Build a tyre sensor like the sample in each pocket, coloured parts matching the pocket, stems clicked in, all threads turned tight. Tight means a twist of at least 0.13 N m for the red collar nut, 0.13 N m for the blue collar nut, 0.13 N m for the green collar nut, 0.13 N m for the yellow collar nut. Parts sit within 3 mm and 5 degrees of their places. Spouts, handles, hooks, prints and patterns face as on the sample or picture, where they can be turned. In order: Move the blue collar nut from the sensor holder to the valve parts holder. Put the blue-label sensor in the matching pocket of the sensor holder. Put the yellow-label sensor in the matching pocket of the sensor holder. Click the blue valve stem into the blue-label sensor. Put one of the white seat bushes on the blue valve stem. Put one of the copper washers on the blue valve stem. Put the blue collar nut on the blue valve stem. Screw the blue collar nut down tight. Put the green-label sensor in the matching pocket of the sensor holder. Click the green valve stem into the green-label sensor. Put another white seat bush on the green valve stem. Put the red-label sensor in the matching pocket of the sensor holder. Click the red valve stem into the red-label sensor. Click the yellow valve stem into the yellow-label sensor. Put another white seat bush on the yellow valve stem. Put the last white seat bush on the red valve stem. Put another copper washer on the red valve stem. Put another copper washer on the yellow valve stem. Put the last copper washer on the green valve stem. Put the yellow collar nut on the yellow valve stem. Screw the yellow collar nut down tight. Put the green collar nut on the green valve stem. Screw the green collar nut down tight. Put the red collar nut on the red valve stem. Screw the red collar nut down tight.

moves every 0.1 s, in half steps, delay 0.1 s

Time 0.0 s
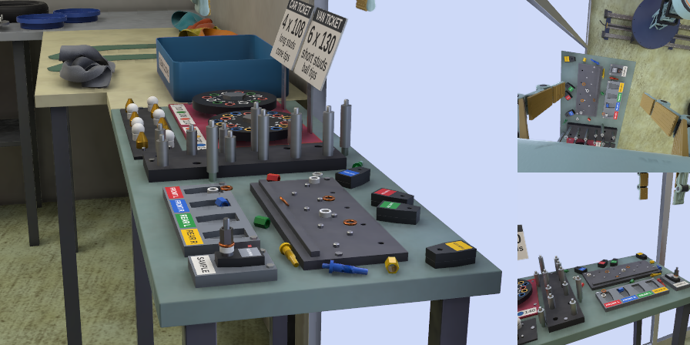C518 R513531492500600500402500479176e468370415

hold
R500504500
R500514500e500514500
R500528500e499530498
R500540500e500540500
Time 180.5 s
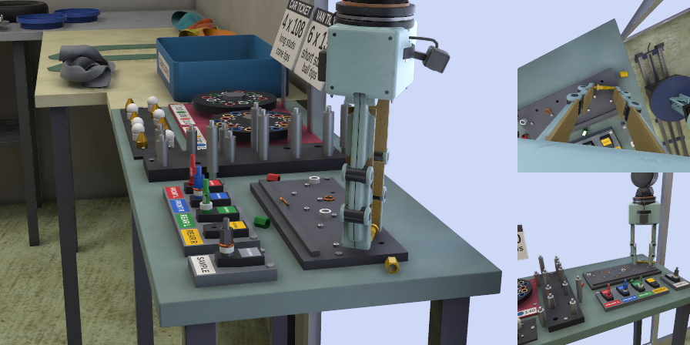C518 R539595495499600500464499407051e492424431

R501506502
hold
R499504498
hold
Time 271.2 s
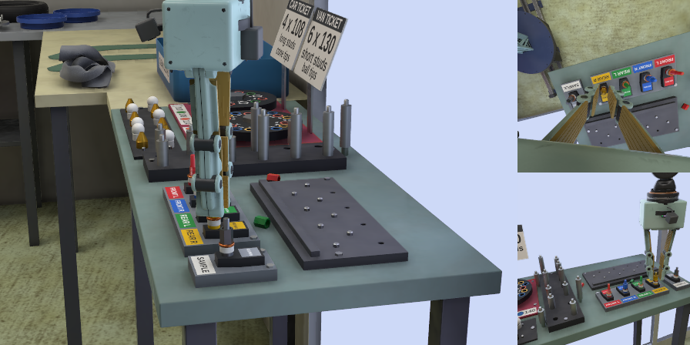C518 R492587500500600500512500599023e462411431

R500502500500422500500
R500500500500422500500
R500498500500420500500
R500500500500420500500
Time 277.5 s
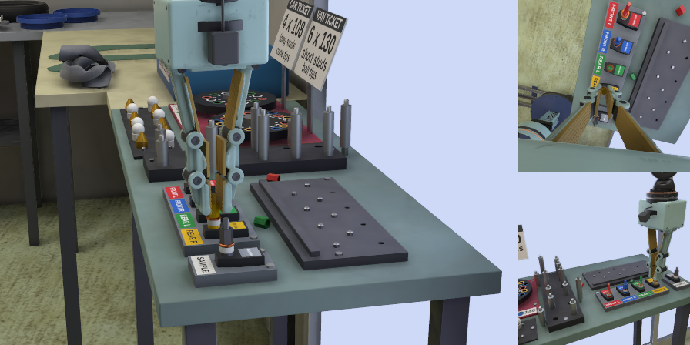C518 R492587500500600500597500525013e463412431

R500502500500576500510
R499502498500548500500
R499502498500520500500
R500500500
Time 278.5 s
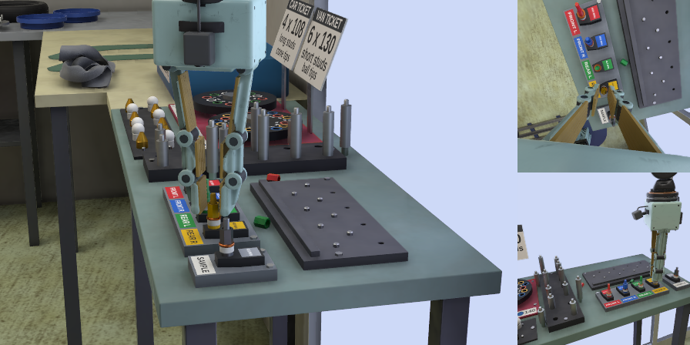C518 R492587500500600500598500479023e463412431

R500500500500434500500
R500500500502422499500
R500500500500422500500
R500500500500422500500
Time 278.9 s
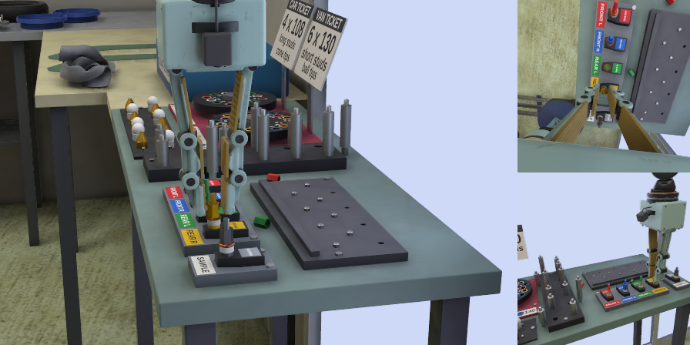C518 R492587500500600500594500534023e463411431

R500500500500422500500
R500498500500422500500
R500500500500422500500
R500500500500424500500
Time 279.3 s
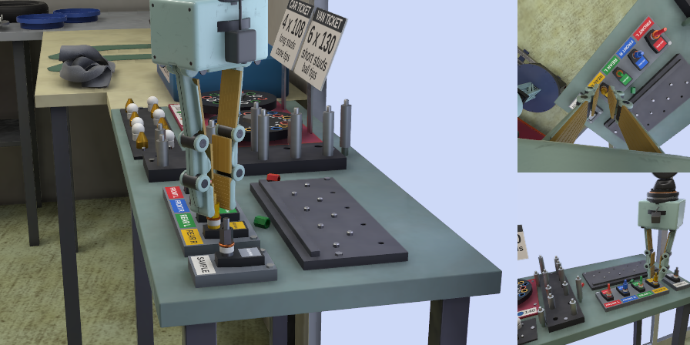C518 R492587500500600500558500582023e463411431

R500500500500424500500
R500500500500422500500
R500500500500422500500
R500500500500424500500
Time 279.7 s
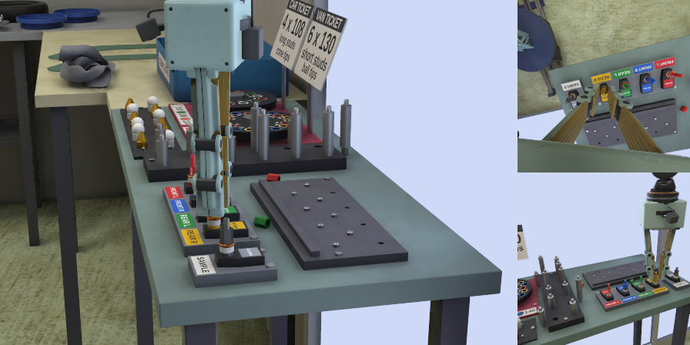C518 R492587500500600500509500600023e463411431

R500500500500428500485
R500500500500452500500
R500500500500480500500
hold
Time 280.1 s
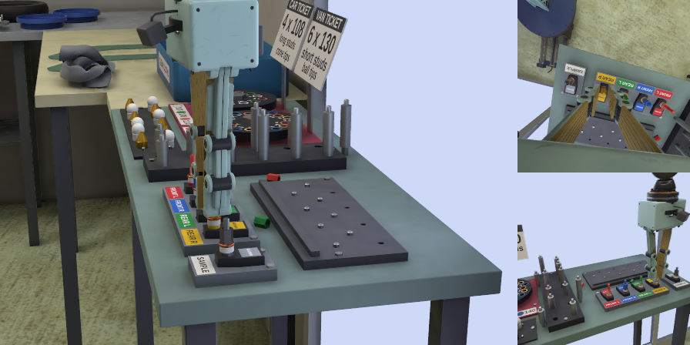C518 R492587500500600500465500594013e463411431

hold
hold
hold
R500500500500532500500
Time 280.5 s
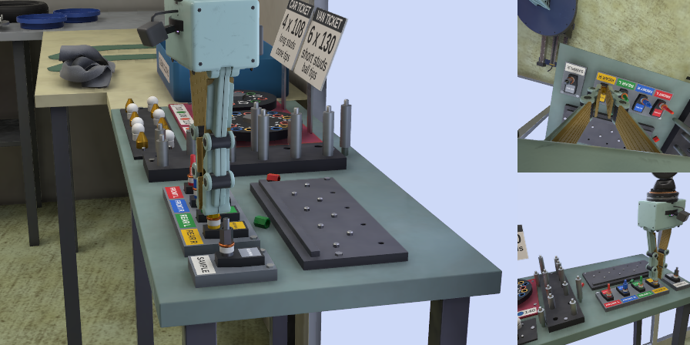C518 R492587500500600500465500594012e463411431

R500500500500562500500
R502500499500570500500
R502502499500570500500
R500502500500572500500
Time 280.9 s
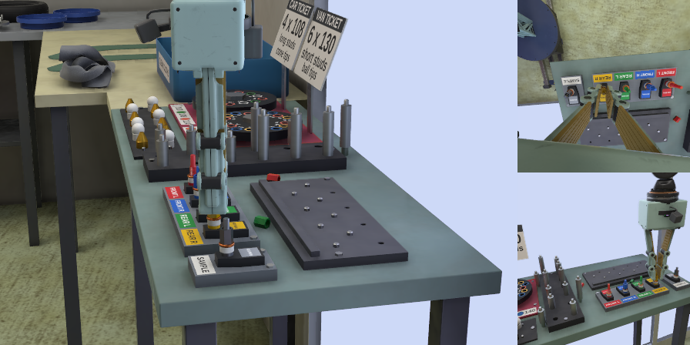C518 R492587500500600500515500599012e463411431

R500502500500570500500
R500502500500560500500
R502502499500550500500
R502502499500546500500
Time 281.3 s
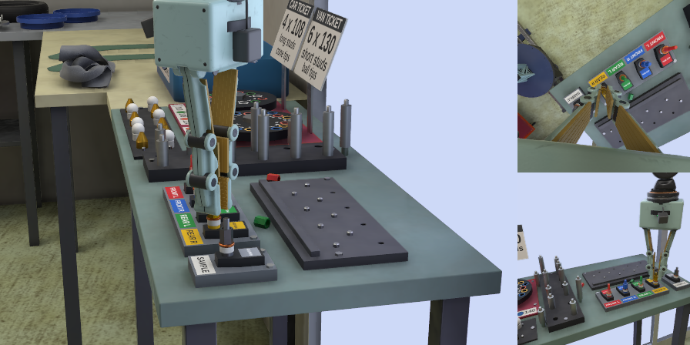C518 R492587500500600501558500582012e463411431

R502502499500544500500
R500504500497534500500
R500504500497522500500
R500504497500516500500
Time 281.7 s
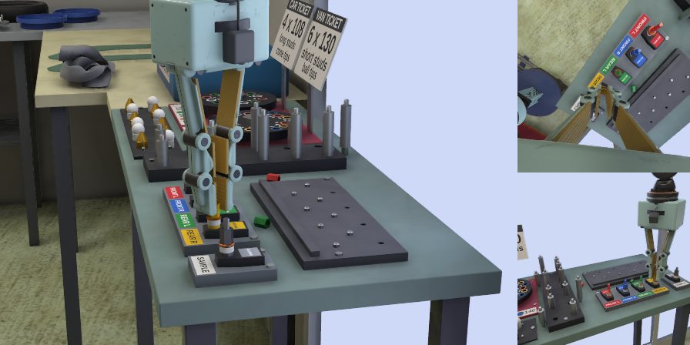C518 R492587500500600500575500566012e463412431

R500504497503516500500
R502504499500518500500
R500504500497516500500
hold
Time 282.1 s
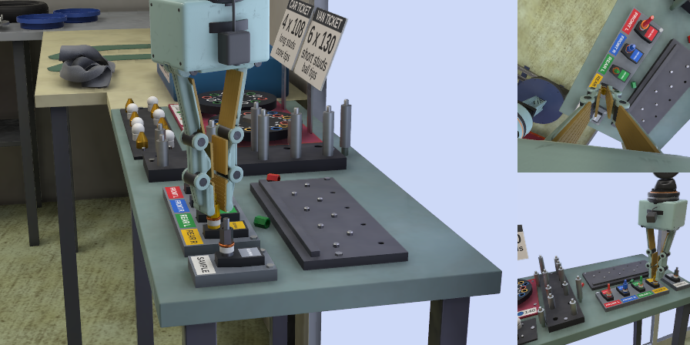C518 R492587500500600500583500556012e463411431

hold
R500500500500500500500
hold
hold
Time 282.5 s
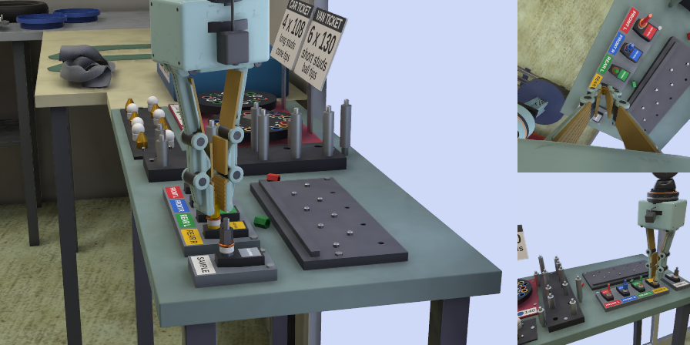C518 R492587500500600500583500555012e463411431

hold
R500500500500500500512
hold
hold
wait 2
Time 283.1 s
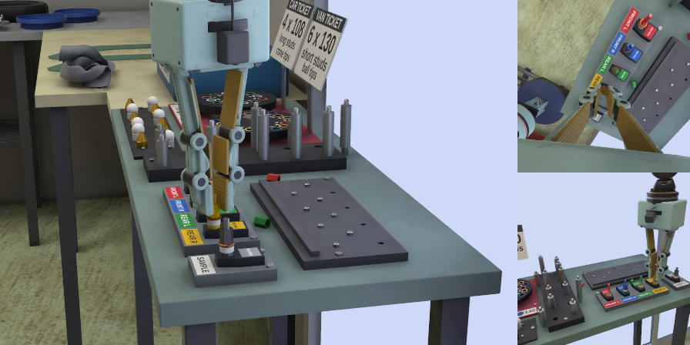C518 R492587500500600500583500555025e463411431

hold
hold
R500494500500502500500
R502488499
R502474499
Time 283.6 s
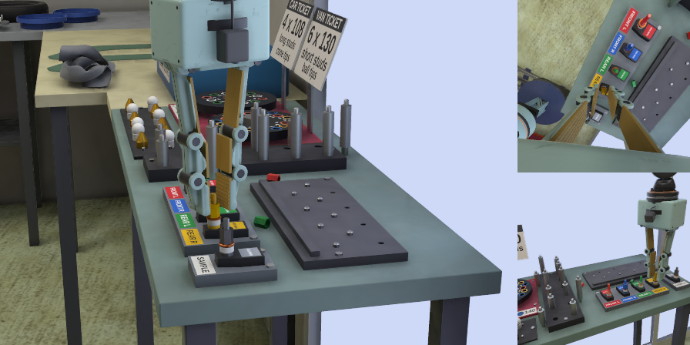C518 R492586500500600500584500554025e462411430

R500462500500498500500
R504452505500490494500
R509452511501478489500
R513462518501464480500
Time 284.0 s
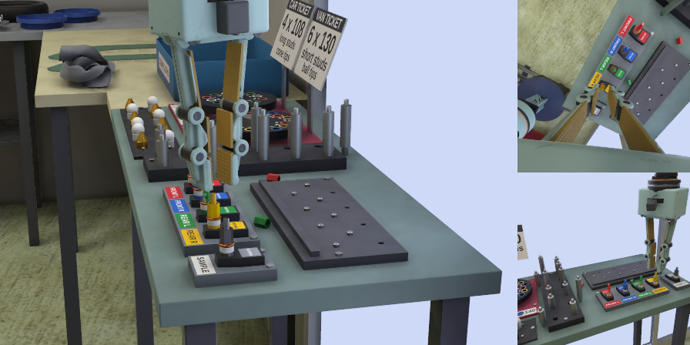C518 R493577501503600501581497559025e460408426

R518476524499452472511
R521492527497446466500
R522506529495444464500
R521518527494446466500
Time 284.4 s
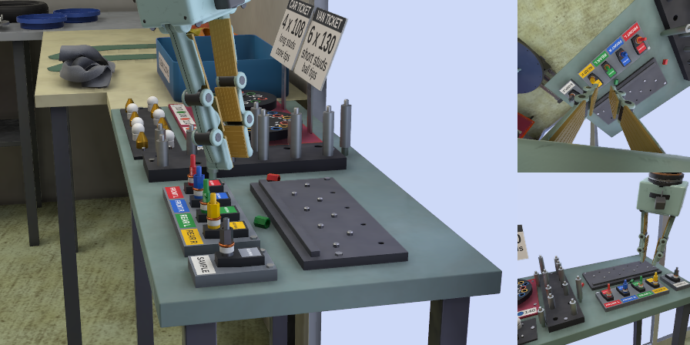C518 R497574506525597505547483587036e452405425

R521526524490452467500
R521530524487454466500
R521536524485454465500
R519542525485454465500
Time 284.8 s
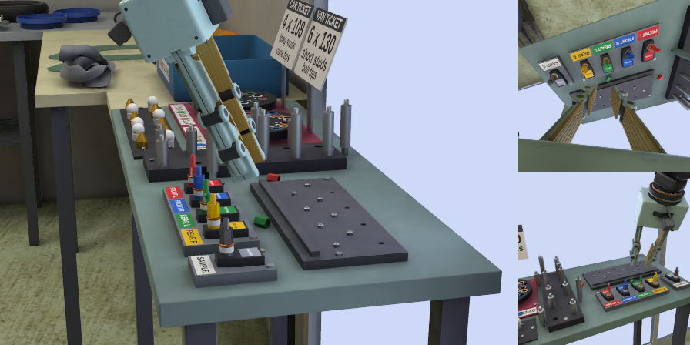C518 R501579511542590508513485598036e449409432

R517546525484458466500
R514544519485466471500
R510536515489476478500
R505526509495488488500
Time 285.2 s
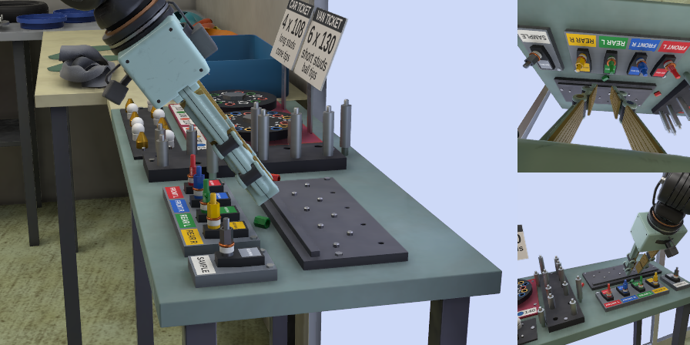C518 R505588516558581512483497598035e445418444

R503516503498494494500
hold
hold
hold
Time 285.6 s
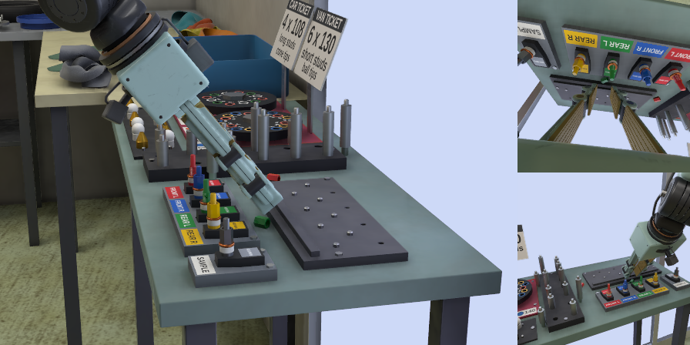C518 R506591516560579513478500598036e445421449

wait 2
R500504500500502500500
R500508500500504500500
R503514500500504500500
R503518500500504500500
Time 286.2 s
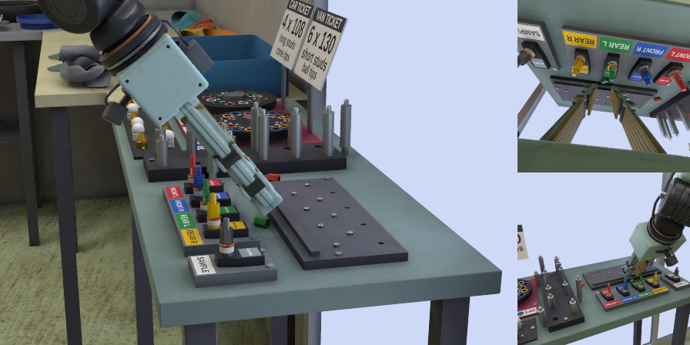C518 R506592516561579512480500598035e445423450

R500522500
R500520500500502500500
R500514500
R500510500
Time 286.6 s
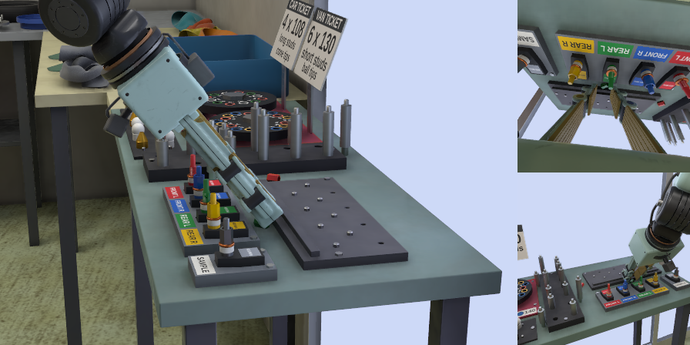C518 R506596516561579511482500598035e445425453

hold
R500502500
hold
R500500500501500502483
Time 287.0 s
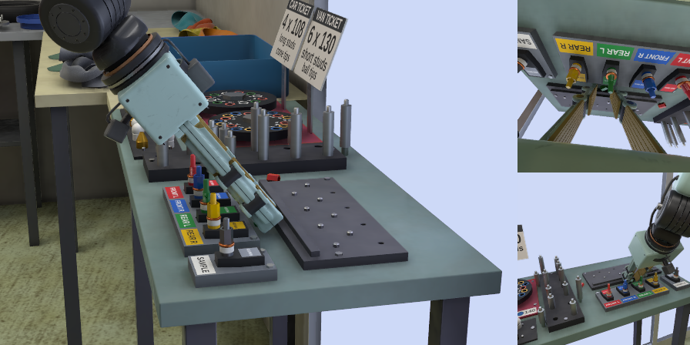C518 R506597516561579511482500598036e445426454

hold
hold
hold
hold
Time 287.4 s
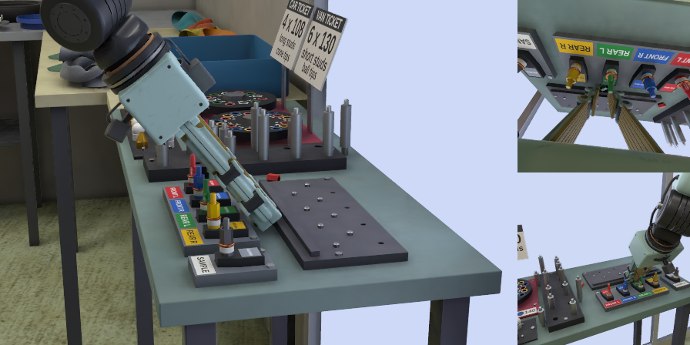C518 R506597516560579511482499598022e445426453

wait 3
R500492500
R501484502
R504472502
R512466505500502500500
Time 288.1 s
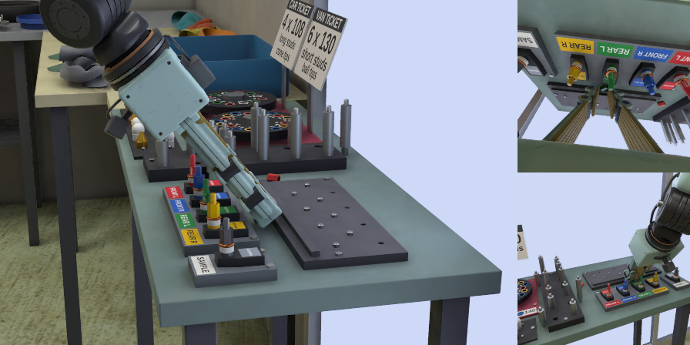C518 R506595516560579512482499598021e445423451

R529466512498508501500
R550474521498514501500
R569492530499518498500
R578508535500520497500
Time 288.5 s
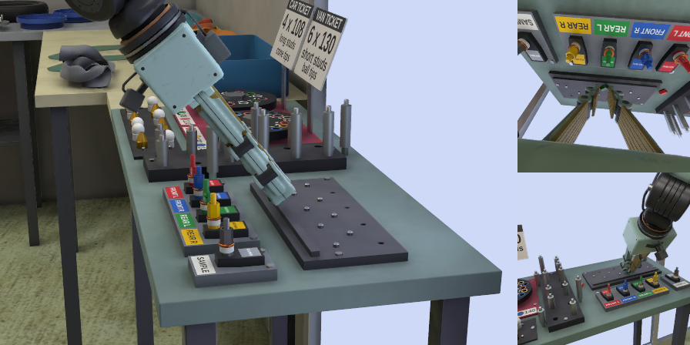C518 R514588520560580506490500599021e451424451

R574522534502518496500
R560522527503514495500
R538518517503508495500
R518512508
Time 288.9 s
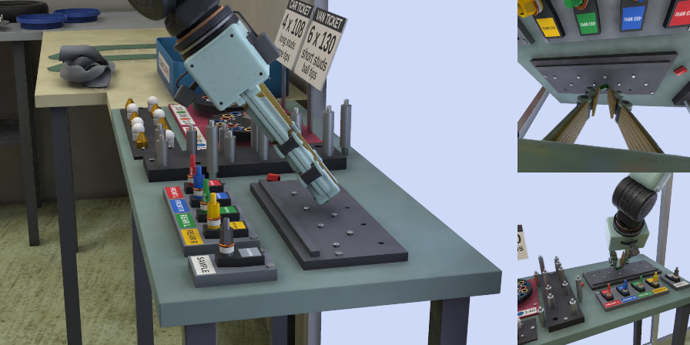C518 R529593526560580497504501600021e458433458

R505504503
R500506500
R499506498500500500500
hold
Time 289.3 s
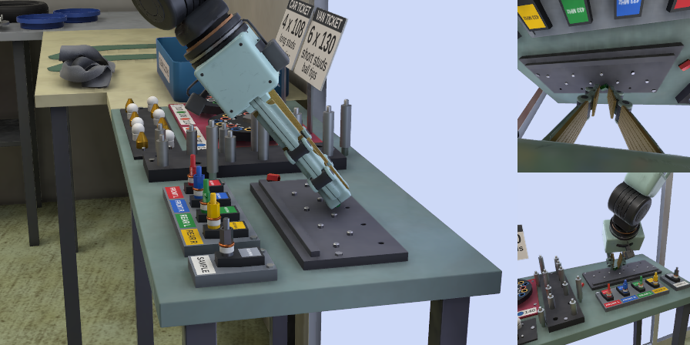C518 R530594527562579498503500600021e459434459

hold
hold
R500502500500500500510
hold
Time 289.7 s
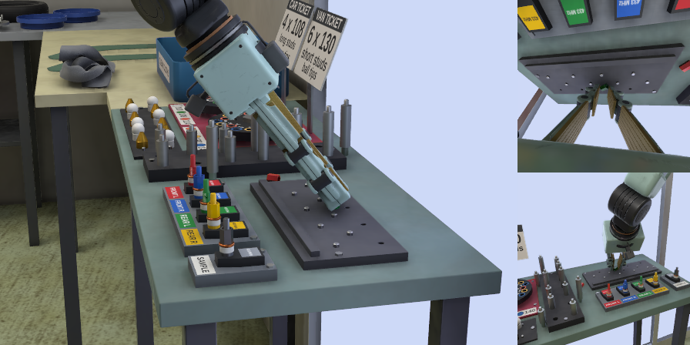C518 R530594527561579498504500600021e459434459

hold
hold
R500496500
R500488500497498500500
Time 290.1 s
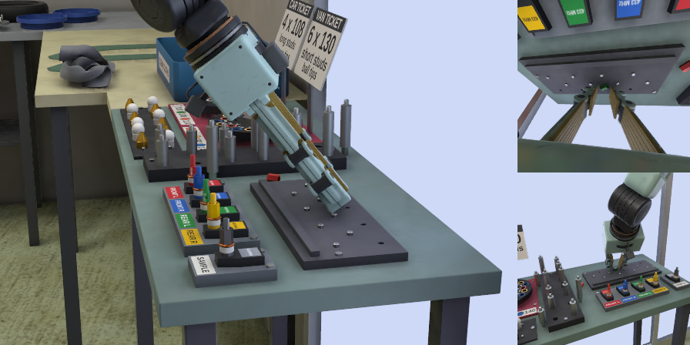C518 R530594527561579498504500600032e459434459

R500478500490492501500
R498470501480484499500
R498468501469474498500
R498472501457464500500
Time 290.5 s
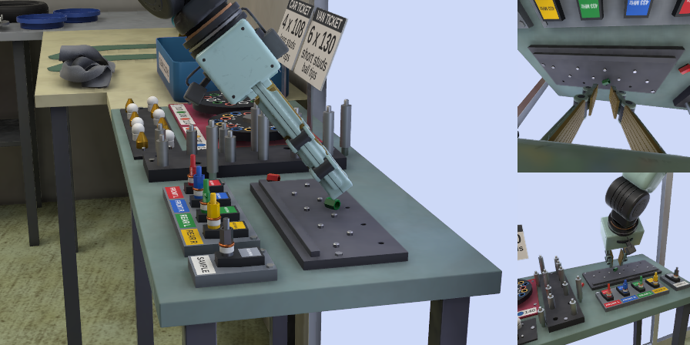C518 R530588527562578494491515599032e457433458

R500478503450460501500
R500490503446458502500
R500498503444458506497
R500502503444460509500
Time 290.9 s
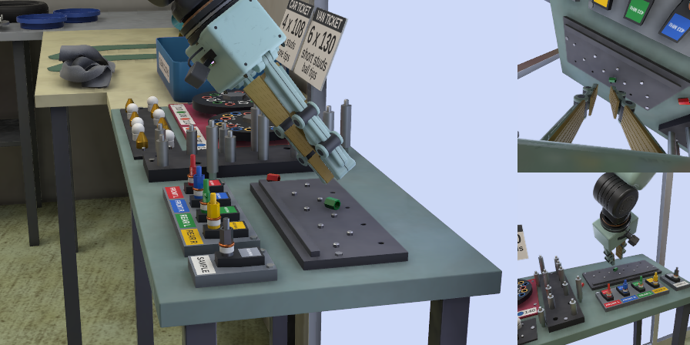C518 R530585528563576484460550577032e456436462

R498502501445460510500
R500502500447460512500
R501502502448460516500
R500502503449460520500
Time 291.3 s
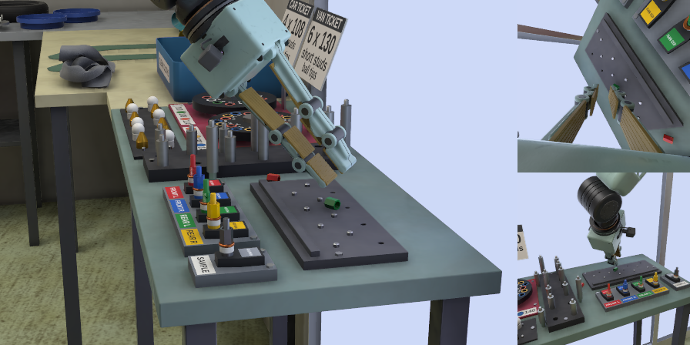C518 R530585528562574474439567542029e456441466

R501502502449462520500
R501500502449462523500
R501502502450462528500
R503500500451462529500
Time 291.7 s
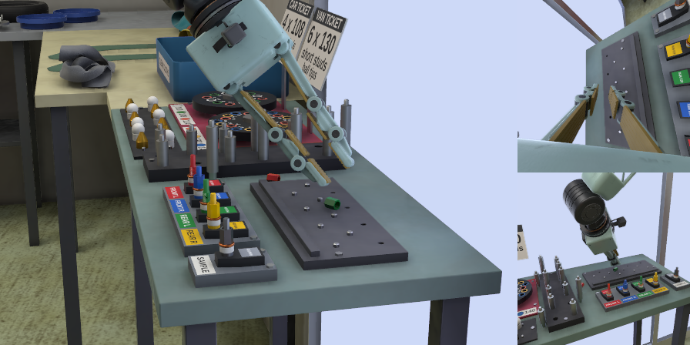C518 R530586528557572462419558489029e459450472

R503500503452460531500
R501504502454460535500
R503506500453462538500
R503510500459466535500
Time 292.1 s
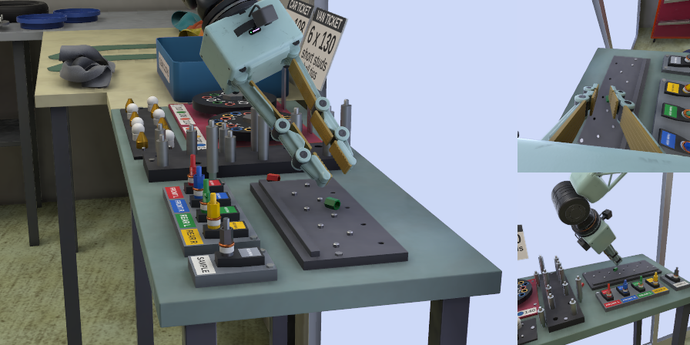C518 R530586528551572452418524448029e462457476

R500514503468472528500
R500510500479480518500
R500510500489490509500
R502504499495496504500
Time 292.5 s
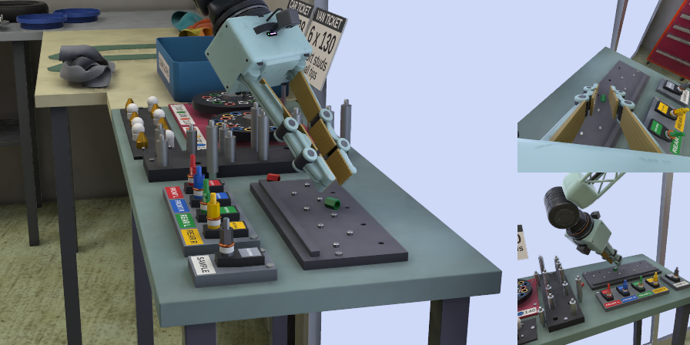C518 R530588529547571448425501434029e464462478

hold
R500502500
hold
hold
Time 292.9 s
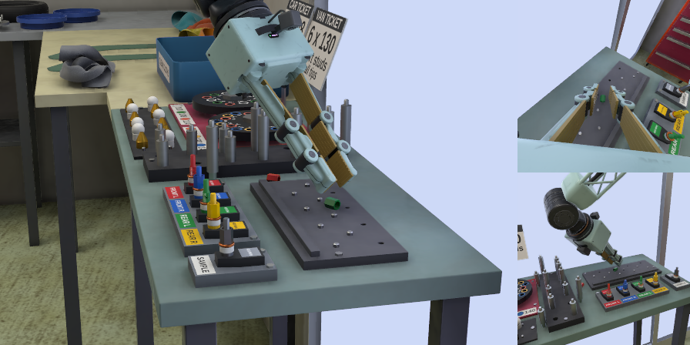C518 R530589529547571447426500433029e464463479

hold
R500502500
R499508498502498499500
R497514500
R497516500500498500500
R498520501
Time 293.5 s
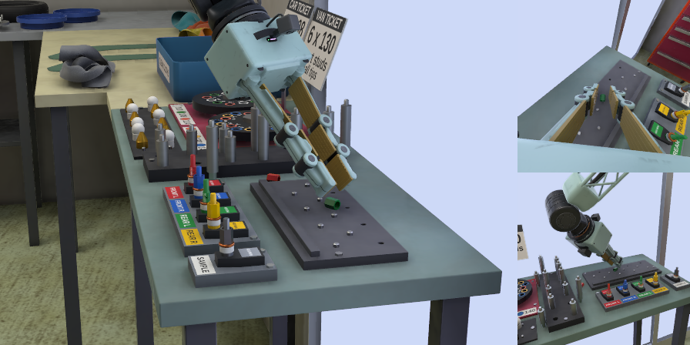C518 R530590528548571448426501432029e464463479

R500518500
R500514500
R499510498
hold
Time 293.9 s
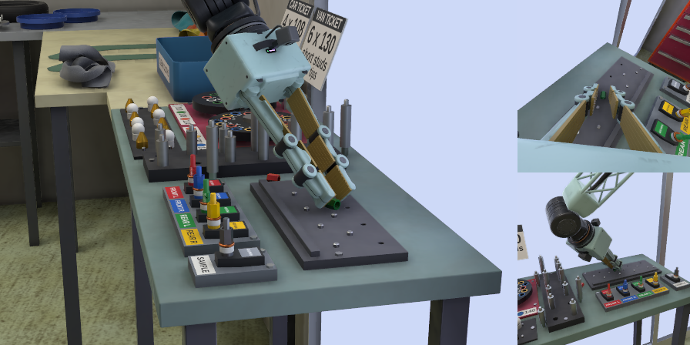C518 R530594529548570448427500432029e464465480

R500500500
R500498500501498502482
R500500500
R500500500500500500500
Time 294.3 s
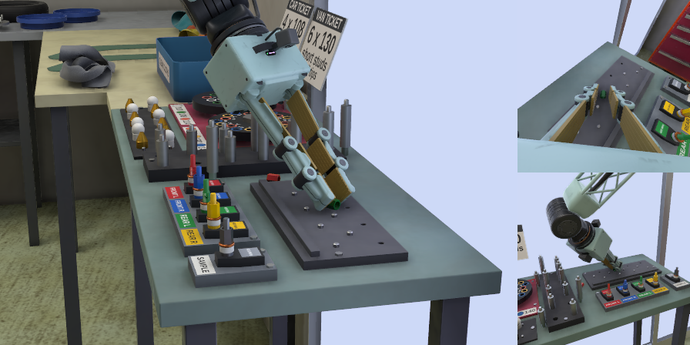C518 R530595528548571449427500431027e464465480

hold
hold
hold
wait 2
R499492498500500503500
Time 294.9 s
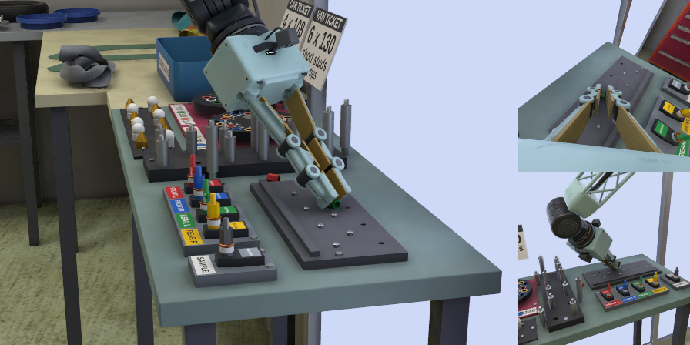C518 R530595529548571449427500432014e464465480

R496482498498498507500
R488464495496494522500
R478454493493490538500
R470446489492486555500
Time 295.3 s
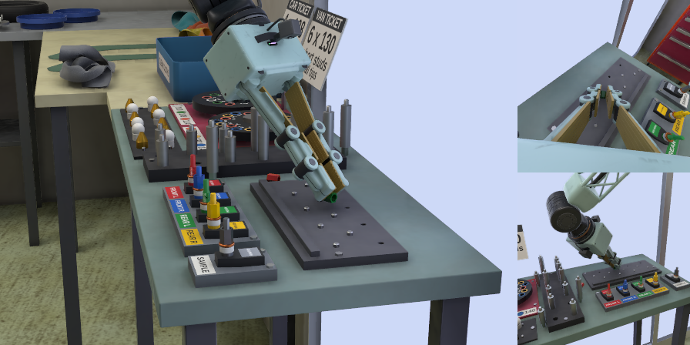C518 R528589528542574448430490429014e465459476

R463446487491480566500
R457452484495476573500
R456464483500476577500
R454478484506474580500
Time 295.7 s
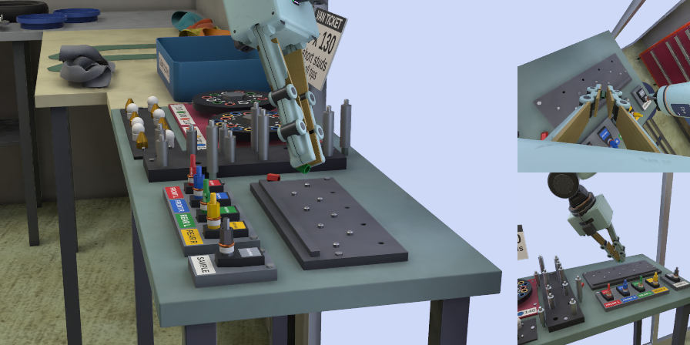C518 R520579525517584449452462421014e471452470

R450490482513472582500
R447502482520472581500
R445508482525472581500
R446512483531472576500
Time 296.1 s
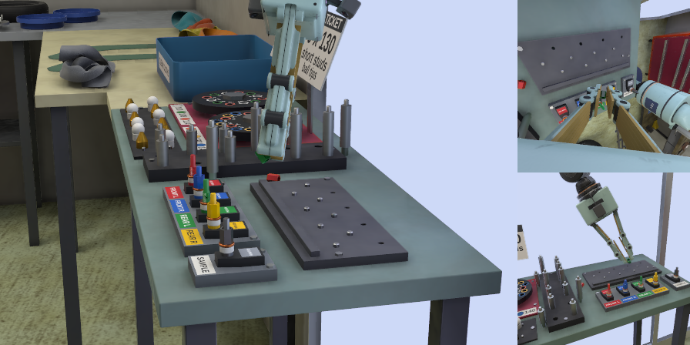C518 R508577521474587457504457410014e486450462

R447514482536476572500
R454514484534482561500
R467516489529488546500
R478514493521492530500
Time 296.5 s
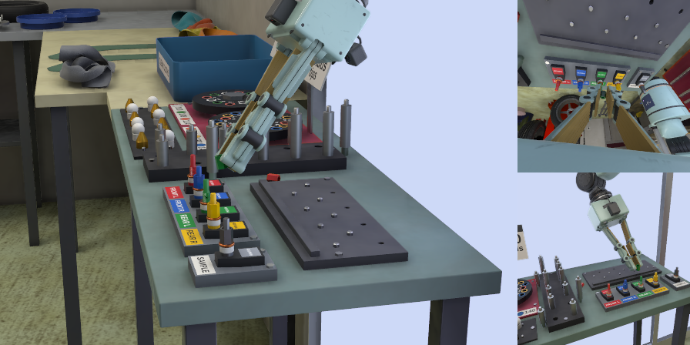C518 R498579518444577468533485407014e494451458

R489510496512496516500
R496506498
R500504500501500502500
R500502500
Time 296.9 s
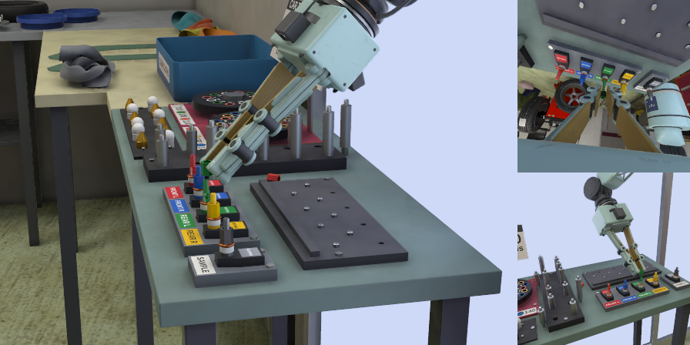C518 R494582517434571474537500407014e498454458

hold
hold
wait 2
R497502500
R497504500
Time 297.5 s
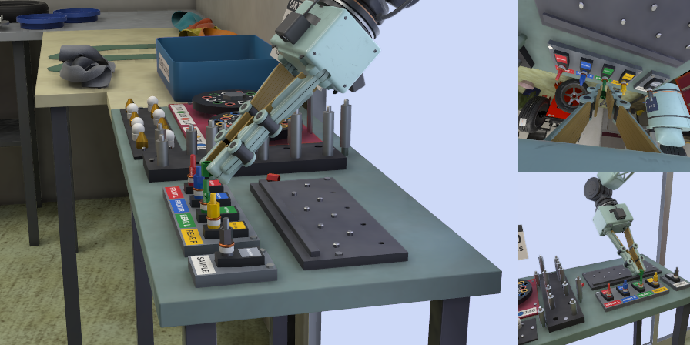C518 R494582517434571474537500407014e498454457

R500508500
R500510500
R500512500
R500512500499500498500
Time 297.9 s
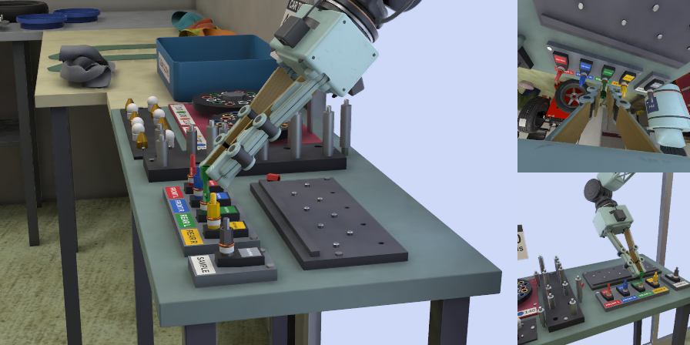C518 R494584517434571474537500407014e499455458

R500512500
R500510500500500500500
R500510500
R500510500
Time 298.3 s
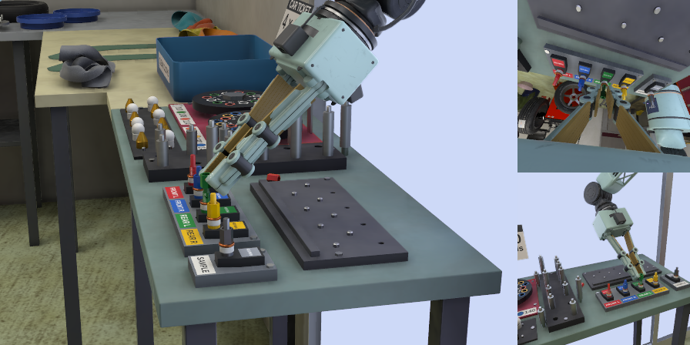C518 R494586517434571473537500407014e499456459

R500510500
R502510499
R500510500
R501512502
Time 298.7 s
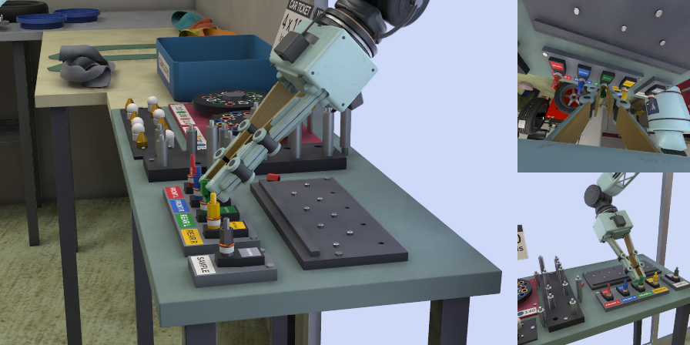C518 R494589516434571473537500407014e500457460

R501512502
R500508500
hold
hold
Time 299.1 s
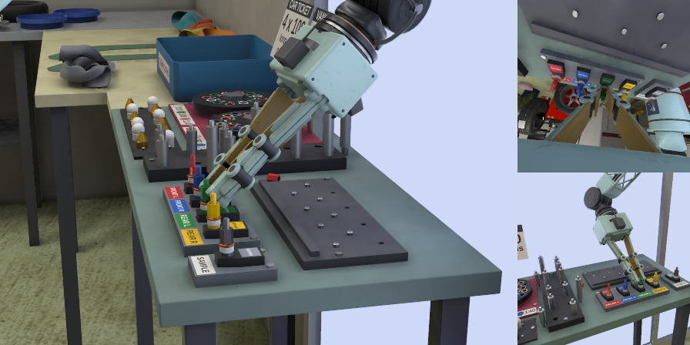C518 R494590517434570473537500407014e500458460

R500500500500500500500
hold
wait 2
R500500500500500500512
hold
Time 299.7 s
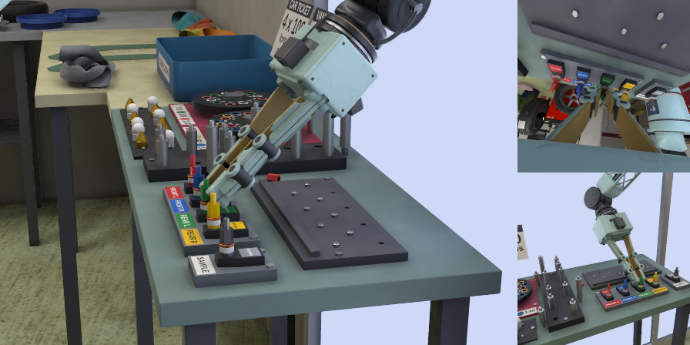C518 R494590517434570473537500407014e500458460

hold
hold
hold
R500498500503498497500
